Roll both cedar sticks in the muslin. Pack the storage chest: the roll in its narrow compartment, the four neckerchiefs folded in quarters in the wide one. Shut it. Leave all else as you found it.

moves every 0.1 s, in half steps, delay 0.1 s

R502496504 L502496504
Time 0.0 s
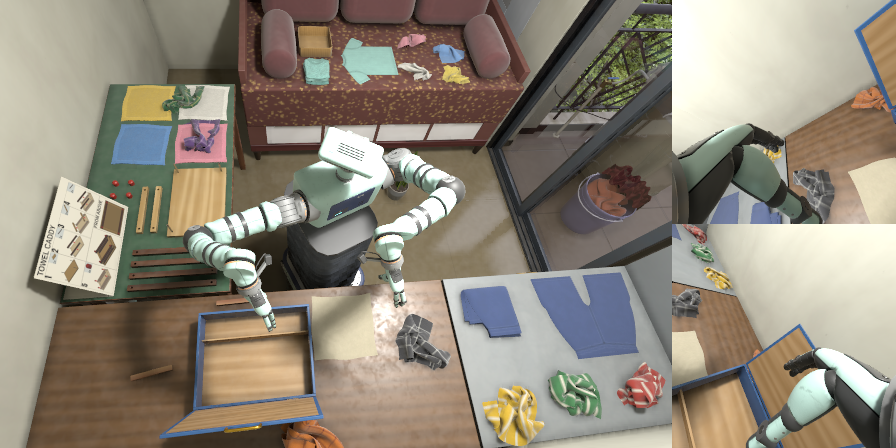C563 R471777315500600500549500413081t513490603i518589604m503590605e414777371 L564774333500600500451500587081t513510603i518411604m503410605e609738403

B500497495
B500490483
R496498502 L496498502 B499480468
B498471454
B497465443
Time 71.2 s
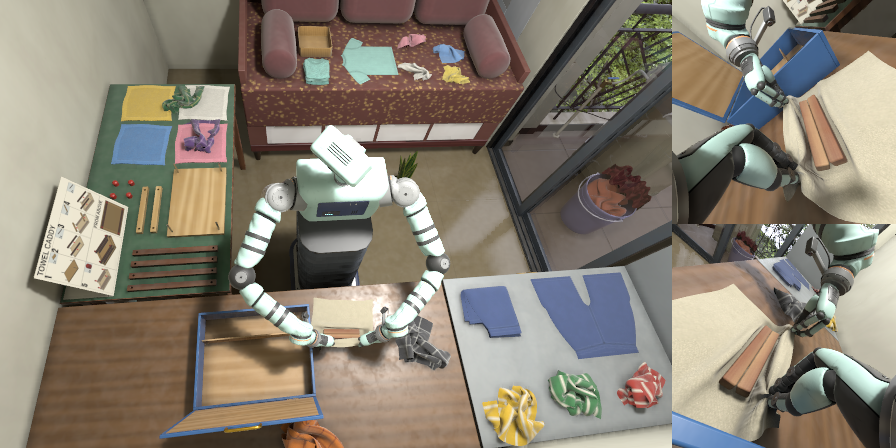C563 R522882311500600499599500484000t513531606i519540605m507540606e445815355 L561881313500600500591500541000t512468605i518459605m504459606e626825377

R496496528 L496496530
R496498528 L496498530
R498502528 L498502530
R497504526e494498502 L498508530
R497508524e496500502 L496512528
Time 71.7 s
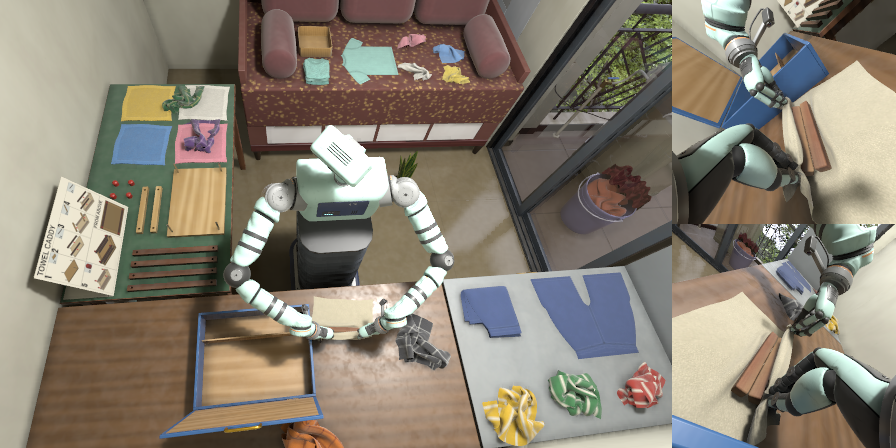C563 R522883318500600500599500484000t513531606i519540605m507540606e441814357 L560881321500600500591500541000t512468605i518459605m504459606e631825381

R499512520e498506504 L497514524
R499516518 L499518520
R499518516 L499520516
R497516514 L499518514
R497512512 L499514512
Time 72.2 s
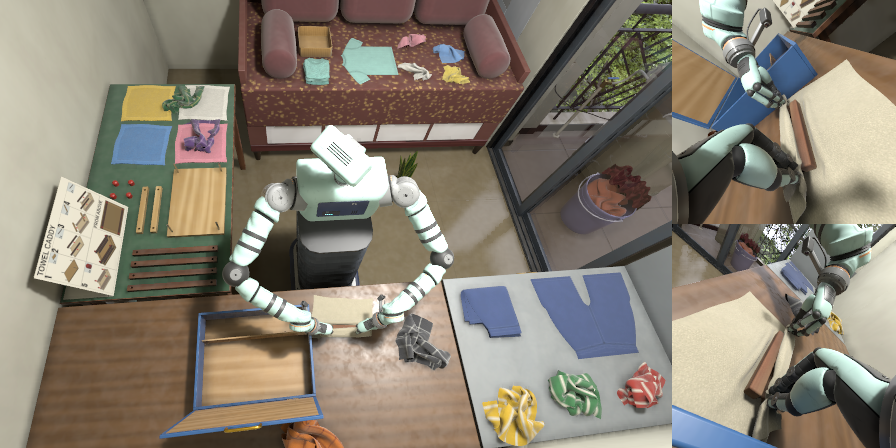C563 R522887323500600500599500484000t513531606i519540605m506539606e439815358 L560887326500600500591500541000t512468605i518459605m504459606e632828384

R498514508 L498508508
R498514506 L498504506
hold
Ri497489495 L500500500t502481493i498511495m500506497
Lt503480492i498512495
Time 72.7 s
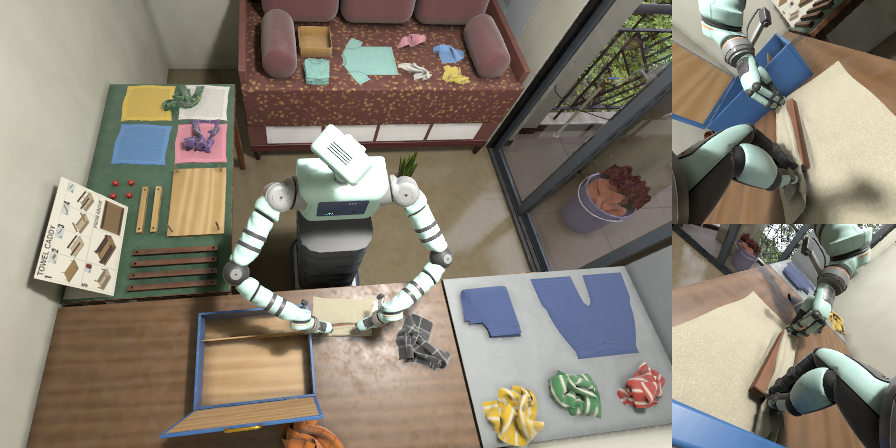C563 R521888324500600500599500484000t513531606i519540605m506539605e439817359 L559889327500600500591500541000t512468605i518459605m504459606e632830385

Lt503479492m500507497
hold
hold
Lt503478492
Li498512495
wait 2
R498498502t501517494i498493497m498496498 L500498502t503482493i499508496m502504497
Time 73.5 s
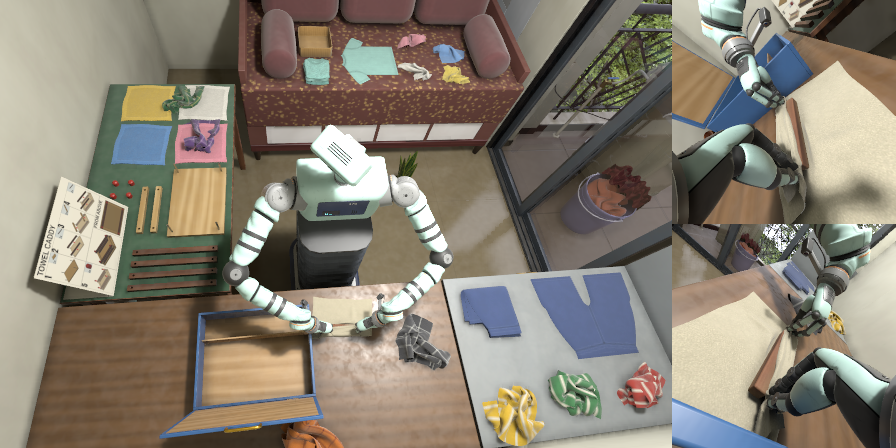C563 R521888324500600500599500484000t513530606i519540605m506539605e439817359 L559889328500600500591500541000t511468606i518459605m502460606e632830385

R498498504t500505497i499504500m497506500 L500496504t502495497i500497500m501495499
R500496506t500494499i500514501m499514501 L500496506t502508499i500487501m501486500
R500494506t500491499i500512500m499516500 L500496506t501511499i500485501m501486500
R500494506t500489500i500515500m499516500 L500494506t501513500i499485500m501488500
R500494508t500494500i500508500 L500494508t500507500i499488499
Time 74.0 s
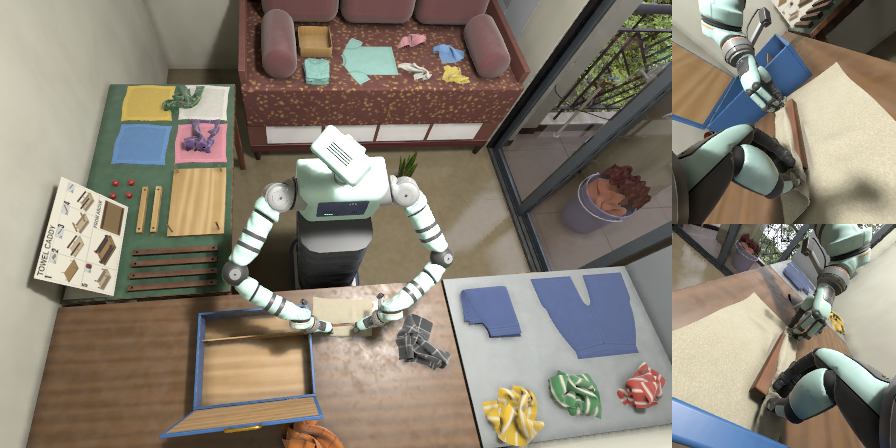C563 R521888325500600500599500484014t513525604i518551605m504552605e439816359 L559888328500600500591500541015t513474604i518447606m503447605e633829386

Rt500498500i500504500m500503500 L500496508t500502500i499495499
R500496506 L500496506i500501500
R499496510m500498500 L500496508
R499496514 L499496512
R497494518 L497494518
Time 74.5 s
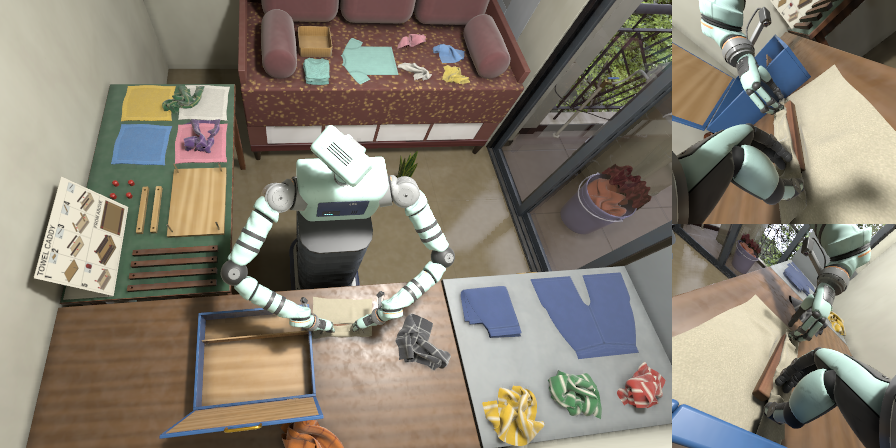C563 R521888327500600500599500484023t513522604i518557605m503557605e438816359 L559888330500600500591500541023t513478604i517442605m504443605e634829386

R497494524 L497494524i500501500
R499490524 L499490524
R499482520 L503484520
R499478518 L503480518
R499478516 L503478516
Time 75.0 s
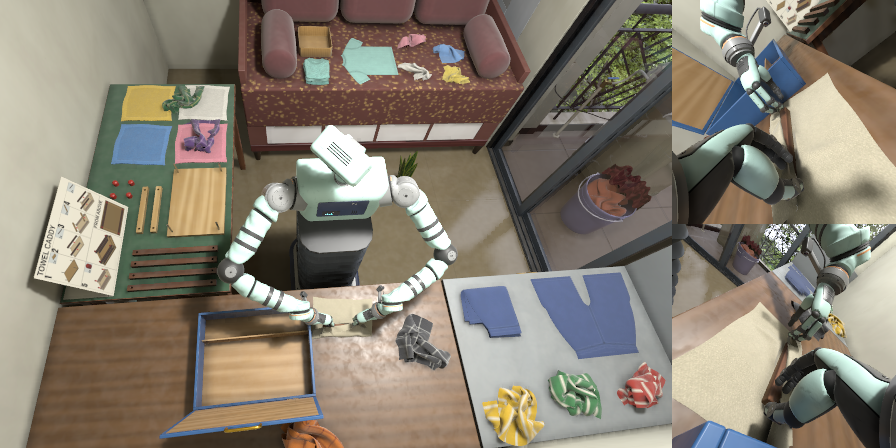C563 R520885332500600500599500484023t513522604i518557605m503557605e435814360 L559885335500600500591500541023t513478604i517443605m504443605e636829388

R499478516 L503478516
R499478518 L501478518
R497480516 L503480516
R497484512 L501482512
R500488508 L502486508
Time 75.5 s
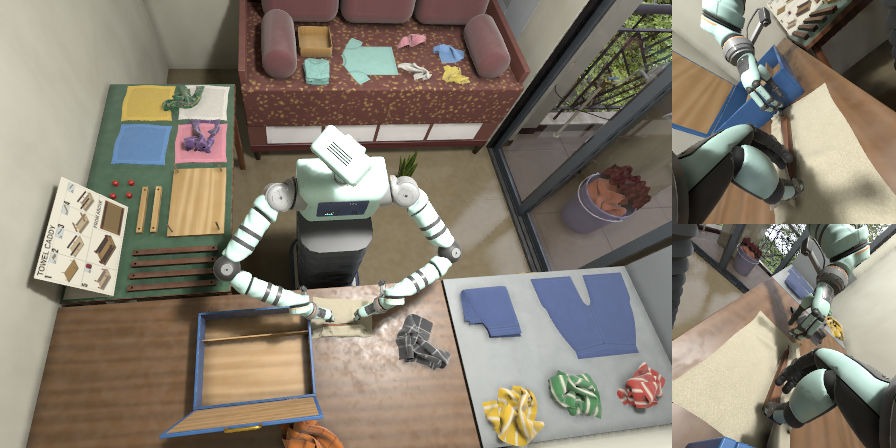C563 R520880336500600500599500484023t513522604i518557605m503557605e432811361 L560880339500600500591500541023t513478604i517443605m504443605e640826390

R500492506 L502492506
R500494506 L500494504
hold
hold
R500496498500508502500 L500498500500494500500
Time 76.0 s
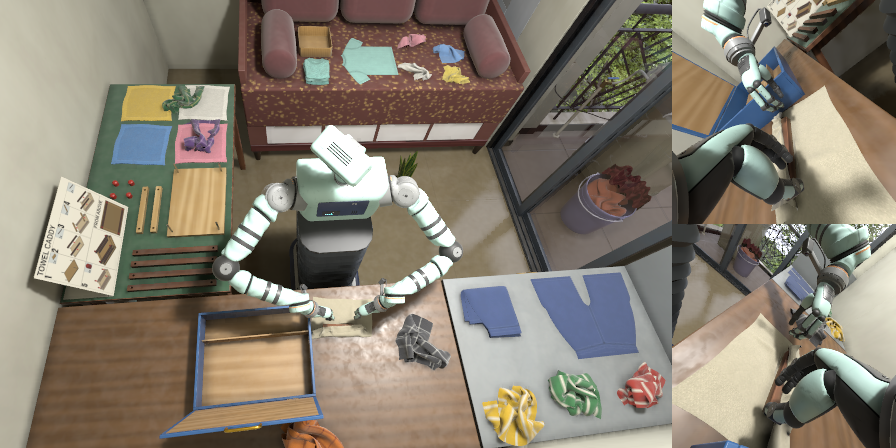C563 R520879337500600500599500484023t513522604i518557605m503557605e431811361 L560879340500600500591500541023t513478604i517443605m504443605e641825390

R502496492502516502500 L500496494502488498500
R503496488502524504500 L503494490504480496500
R501496486502532506500 L503496486504474496500
R501494486504536504500 L503494486502470494500
R501494484504536504500 L503494486502470494500
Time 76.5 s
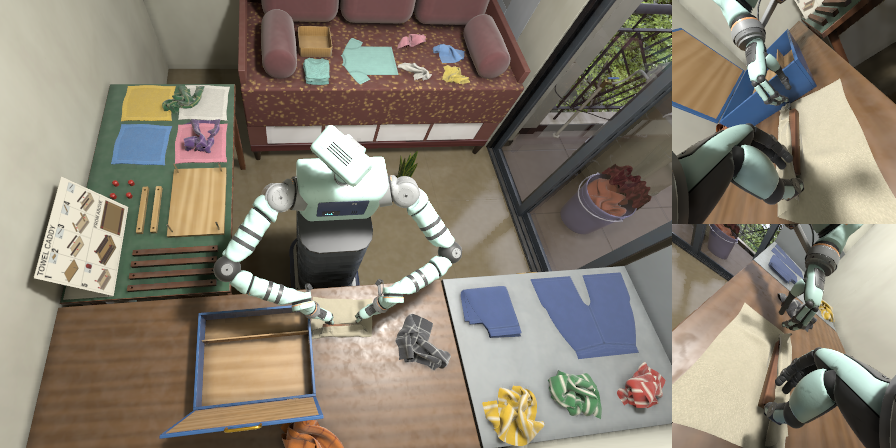C563 R520878333497600503591504460023t513522604i518557605m503557605e433812360 L561878337503600504581496558023t513478604i517443605m504443605e639825389

R501494484502536506500 L501494484504472496500
R501494484502534506500 L503494484504472494500
R501496484504534506500 L503496486504470494500
R501496484504536506500 L503496486504470494500
R501494484502536506500 L503494484502472494500
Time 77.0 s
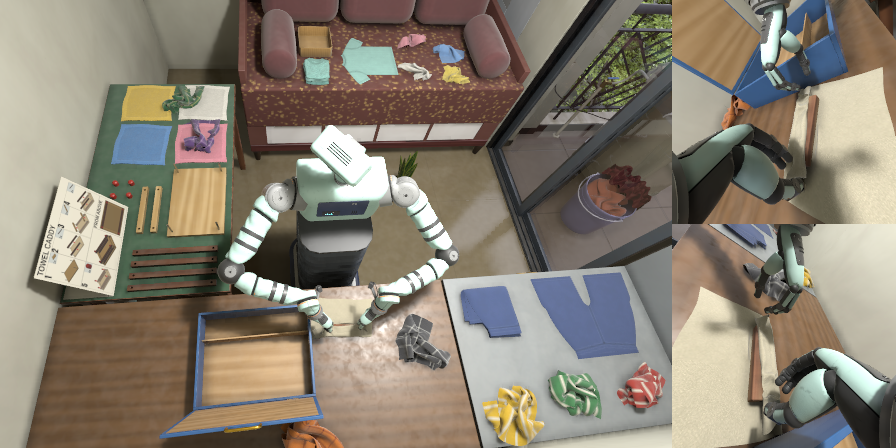C563 R520878328493599509572511432023t513522604i518557605m503557605e437814359 L562878332506599510561489578023t513478604i517443605m504443605e636826386

R501494486502536506500 L503494486502472496500
R501498488504534504500 L501498488504472496500
R501502488506534504500 L499502488506474496500
R499506486508534504500 L499506488508476496500
R499506488508534504500e525500487 L499506490508476496500
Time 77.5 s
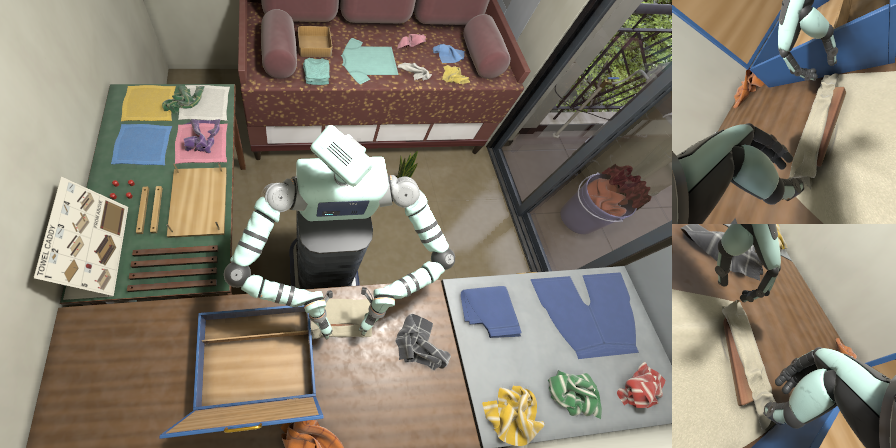C563 R520879324492598516545518413023t513522604i518557605m503557605e442815357 L562879328506598517539482590023t513478604i517443605m504443605e631827382

R499506490508536502500e525498487 L499506490508476496500
R499506490506534502500 L499508490508476496500
R499510490506532504500 L498510492506476496500
R498516492506528504500 L498514494504480496500
R498522496504516502500 L500522496502490498500
